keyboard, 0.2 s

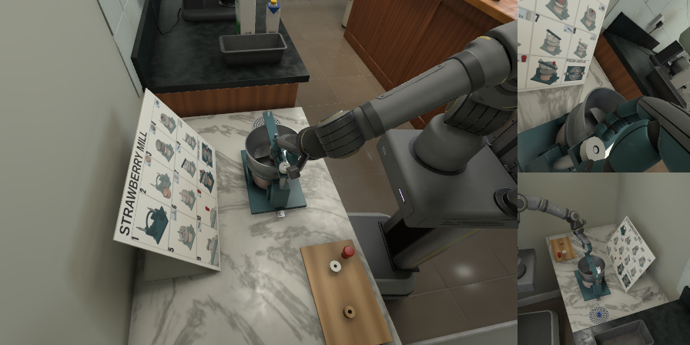R 75 471 375, 0 100 0, -51 0 86, 34, tips 13 15 105, 20 62 105, 5 62 105. Base. Camera 666, 2 80 60, 100 -3 0

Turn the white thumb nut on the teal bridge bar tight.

> a1 f1 q22 x1
